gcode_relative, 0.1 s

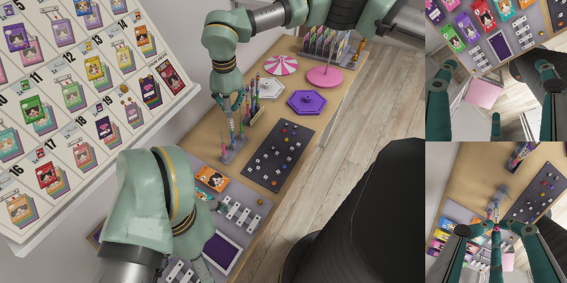R 598 -87 206, 0 0 -100, -100 -5 0, 11, tips 0 -13 147, 12 7 146, -12 7 147. L 420 270 257, 0 0 -100, 0 -100 0, 142, tips 0 82 147, 71 -41 147, -71 -41 147. Camera 282 303 699, 45 -42 -79, -79 -59 -14

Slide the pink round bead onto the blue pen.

T1 G91 G1 X0.0 Y-0.7 Z-4.2 A0.0 B0.0 C0.0 S0.0
